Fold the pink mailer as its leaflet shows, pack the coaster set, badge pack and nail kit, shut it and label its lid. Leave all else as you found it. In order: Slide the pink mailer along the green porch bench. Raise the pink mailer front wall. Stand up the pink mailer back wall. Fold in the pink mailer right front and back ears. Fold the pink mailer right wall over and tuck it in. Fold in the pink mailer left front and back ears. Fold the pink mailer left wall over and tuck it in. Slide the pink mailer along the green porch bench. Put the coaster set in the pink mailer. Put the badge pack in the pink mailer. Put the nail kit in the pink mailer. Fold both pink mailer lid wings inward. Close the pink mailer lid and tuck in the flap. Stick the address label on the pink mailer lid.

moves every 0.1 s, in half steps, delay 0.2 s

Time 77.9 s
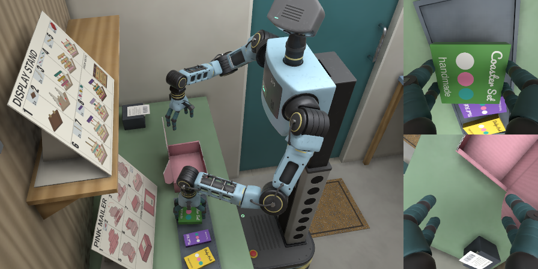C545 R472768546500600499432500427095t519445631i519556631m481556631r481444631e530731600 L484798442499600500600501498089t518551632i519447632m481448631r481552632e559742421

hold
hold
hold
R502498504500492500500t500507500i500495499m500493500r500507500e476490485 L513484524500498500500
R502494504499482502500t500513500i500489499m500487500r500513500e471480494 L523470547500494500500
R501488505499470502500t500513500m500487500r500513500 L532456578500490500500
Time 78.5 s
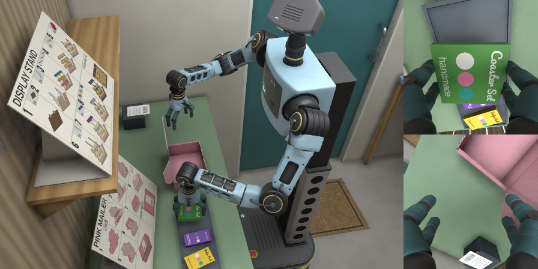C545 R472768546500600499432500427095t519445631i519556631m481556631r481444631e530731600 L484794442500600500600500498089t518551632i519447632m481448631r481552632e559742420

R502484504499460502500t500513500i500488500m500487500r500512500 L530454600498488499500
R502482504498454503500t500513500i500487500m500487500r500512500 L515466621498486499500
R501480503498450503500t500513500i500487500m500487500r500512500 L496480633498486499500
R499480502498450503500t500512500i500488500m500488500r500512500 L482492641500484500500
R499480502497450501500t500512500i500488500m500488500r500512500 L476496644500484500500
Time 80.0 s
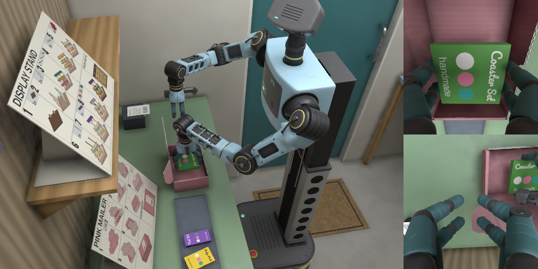C545 R470757545498600496517497401016t519484630i519516630m481516630r481484630e524720605 L480794505501600499598499517089t518551632i519447632m481448631r481552632e542738461

R496490500496458502500 L502546501e484486500
R496492502499466502500t500499500 L503532499e487488499
R499496502499480502500 L504520500
hold
hold
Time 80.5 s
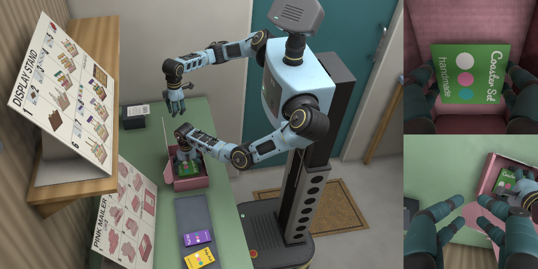C545 R468754543498600494547496412017t519483631i519517631m481516631r481483631e522718605 L479807507500600500598500517089t518551632i519447632m481448631r481552632e540735462

hold
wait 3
R503500507
hold
hold
hold
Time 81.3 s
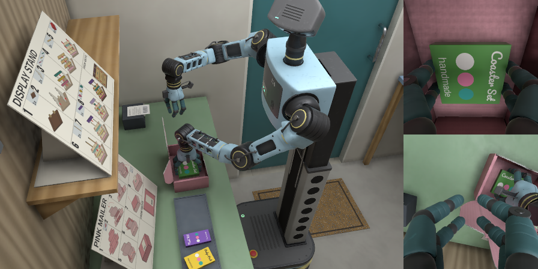C545 R468753543497600494551496414018t519483631i519517631m481517631r481483631e522718605 L479808507499600500598501517089t518551632i519447632m481448631r481552632e540735462

hold
R502502504 L503500502500500500500
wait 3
L504500500500500500500
hold
hold
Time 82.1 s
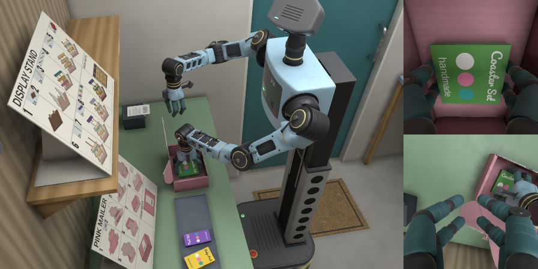C545 R468753544497600494551496414018t519483631i519517631m481517631r481483631e522718605 L479808507499600501598501517089t518551632i519447632m481448631r481552632e540736462

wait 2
R502502504500496500500 Lt500495500i500506501m500509501r500492501
R502502504500492500500 L503498502t500501500i500499500m500499500r500499500
R501502503499484502500 L503488499498500499500t500502500i500498500m500498500r500502500
R499502502499478502500 L504472498t500504500i500496500m500496500r500504500
R499502502499474502500 L505438491r500504500
R499502502499472502500 L508410484
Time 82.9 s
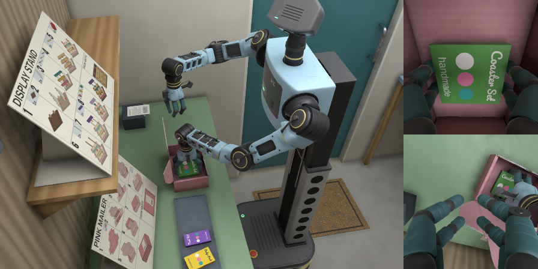C545 R468753543498600494554496416018t519483631i519517631m481517631r481483631e521717605 L479807507499600500598501517092t518553631i519445632m481446631r481553631e540736462

R500502500499470502500 L510398464t500502500i500501500m500497500r500502500
R499502502497468501500 L516406439499502497500t500495500i500503499m500507501r500495500
R499502502497468501500 L521432412499512497500t500489500i500509499m500513501r500489500
R499502502499468502500 L525458393498524499500t500489500i500509499m500513500
R497502501499468502500 L528480381498536499500t500491500i500511500m500510500r500489500
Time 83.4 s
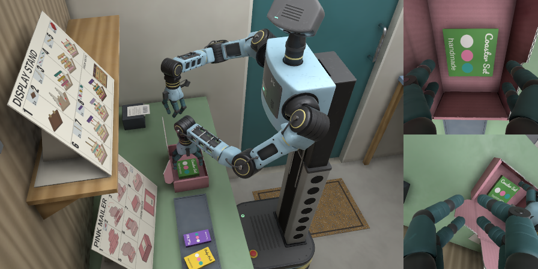C545 R467753543498600493570496429018t519483631i519517631m481517631r481483631e521716605 L480791502499600501598501517096t518556631i519443632m481443631r481557631e541738454

R497500501499468502500 L528492377498544499500t500496500i500504500m500504500r500496500
R496500500499468502500 L529498375498548499500t500497500i500505500m500503500r500496500
R496502500498468503500 L529500375498550499500t500499500i500502500r500499500e531484388
R494502499498468503500 L529502375498550499500t500496500i500507500m500508500r500493500
R492502498498468503500 L529502375498550499500t500499500i500502500m500502500r500498500
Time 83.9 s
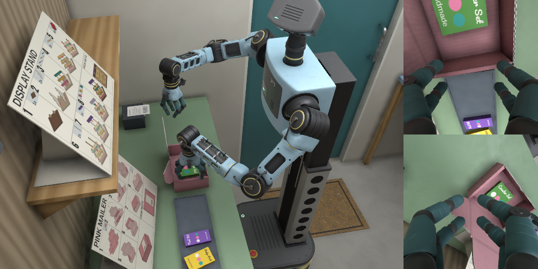C545 R466753542499600492584497446018t519483631i519517631m481517631r481483631e520715605 L485786478499600501600501494073t518543631i519454631m481456631r481545631e547741434

R490502497499468502500 L526504376498550499500t500495500i500508500m500508500r500492500
R490502497499470502500 L520506374498550499500t500502500i500499500m500497500r500502500
R490502497499470502500 L516510374498550499500i500499500
R490502497499468502500 L512514372498550499500
R488502497499468502500 L511516371498550499500
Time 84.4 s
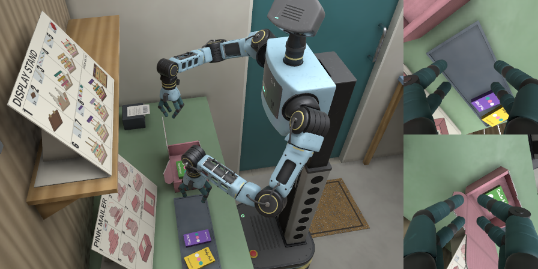C545 R464753541500600491594497467018t519483631i519517631m481517631r481483631e518715603 L490786453499600501592501460063t518540631i519460631m481462631r481539632e556736413

R486500496499468502500 L508516371498550499500
R484502495499468502500 L510516372498550499500
R485502493498468503500 L510514372500548500500
R484502492498468503500 L511514371499548502500
R484502492498470503500 L510516372499548502500
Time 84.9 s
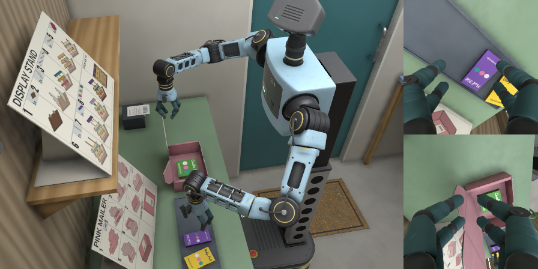C545 R461753539501600491599498489018t519483631i519517631m481517631r481483631e516714601 L491789426500600501572500431069t518543631i519458631m481458631r481543632e564728399

R485502493499470502500 L508522386497544501500
R485502493499472502500 L508530406497538501500
R489502495499478502500 L507538439
R492500498499484502500 L506542471
L505530491500504500500
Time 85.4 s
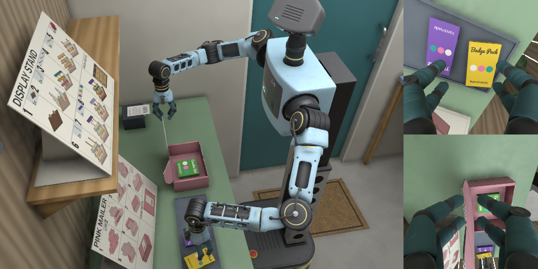C545 R457753537502600490599499510018t519483631i519517631m481517631r481483631e513713598 L492793402500600501547501412069t518543631i519458631m481458631r481543632e568721393

L504516500
hold
hold
hold
L503514502
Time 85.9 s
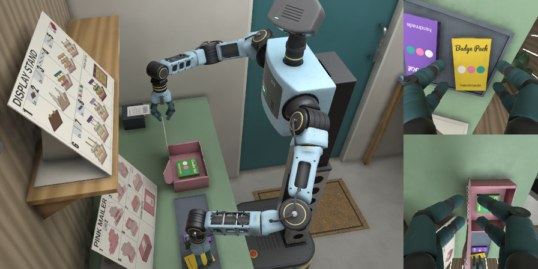C545 R455753536502600490598500517018t519483631i519517631m481517631r481483631e512712597 L492799397500600501542501409069t518543631i519458631m481458631r481543632e568722393

L503526502
L503538502
L503540502t500496500i500504500m500504500r500496500
L503532502
L503522502t500496500i500504500m500504500
R504502505 Lt500496500i500504500m500505500r500496500
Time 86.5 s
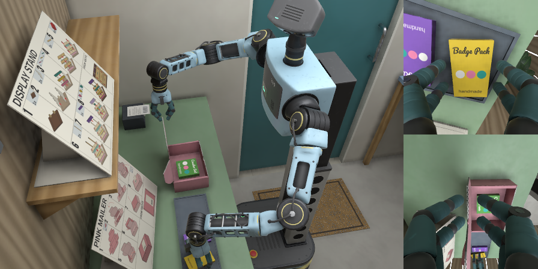C545 R455753536502600490598500517018t519483631i519517631m481517631r481483631e512712597 L492804397500600501542501409068t518542631i519458631m481458631r481542632e567724395

Lt500495500i500505500m500505500r500495500
Lt500495500m500505500
L503508502t500500499i500500499m500500499
Lt500501500
L503506502
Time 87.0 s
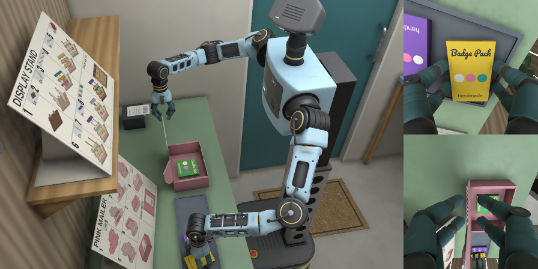C545 R456753537502600490598500517018t519483631i519517631m481517631r481483631e512712596 L492806397500600499542499409058t518536631i519463631m481463631r481540631e566725396

L503500502t500499500i500502500m500502500r500498501
L502490504t500494499i500508500m500508500r500492500
L502470504t500490499i500514499m500514499r500486499
L503448502t500489498i500516498m500516498r500483498
L505434503r500487499
L505434503
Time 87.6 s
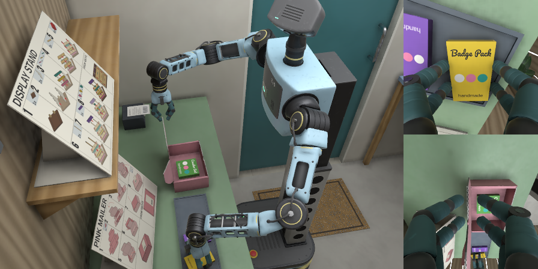C545 R455753536502600490598500517018t519483631i519517631m481517631r481483631e512712597 L492805397500600500542500409056t518536631i519464631m481464631r481537631e567724395

L505452503
L502474504500500500500
hold
hold
hold
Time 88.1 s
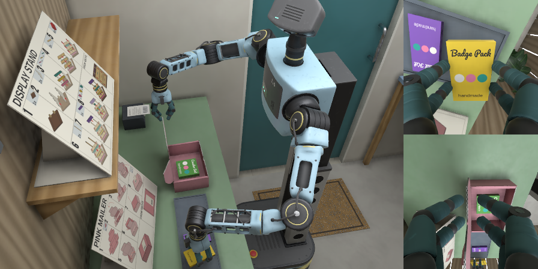C545 R456753537502600490598500517018t519483631i519517631m481517631r481483631e512712597 L492794397500600501542500409054t518535631i519465631m481465631r481536631e569720392

hold
L503496530500502500500
L500492558500504500500
L496486596500508500500
L492482621500510500500
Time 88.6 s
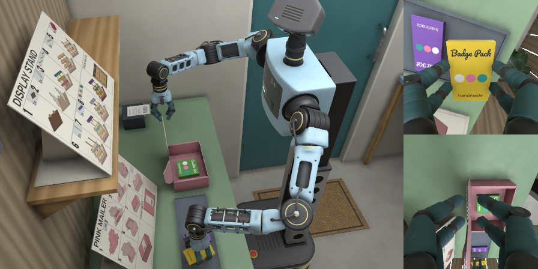C545 R456753536502600490598500517018t519483631i519517631m481517631r481483631e512712597 L492794399500600501541501409054t518535631i519465631m481465631r481536631e569720392

L491478638499510502500
L492478645500510500500
L492478645500510500500
L493478646500510500500
L492478647500510500500
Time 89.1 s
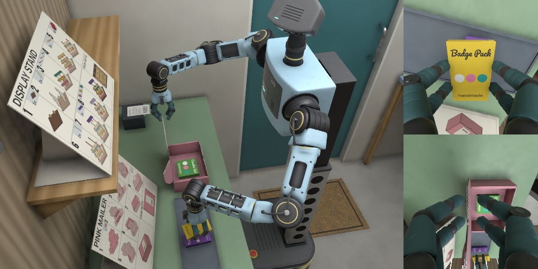C545 R455753537502600490598500517018t519483631i519517631m481517631r481483631e512712597 L490790423500600500536500407054t518535631i519465631m481465631r481536631e564725397

L491480646500510500500
L486484646500512500500
L482490646500512500500
L477494645502512501500
L475496646502510501500
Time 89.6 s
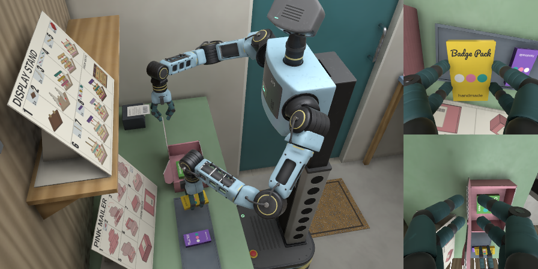C545 R455753537502600490598500517018t519483631i519517631m481517631r481483631e512712597 L488786452500600500529500404054t518535631i519465631m481465631r481536631e553732409

L475498646502510501500
L473500645500510500500
L473504641500510500500
L475510634
L479524623501506503500
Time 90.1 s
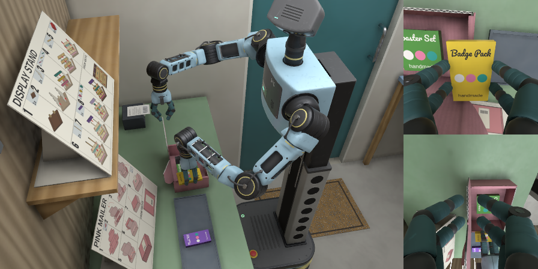C545 R455753537502600490598500517018t519483631i519517631m481517631r481483631e512712597 L482786481501600500522500402054t518535631i519465631m481465631r481536631e541734429

L482538606
L490558578
L495572551
L501572526502500501500
L501562510
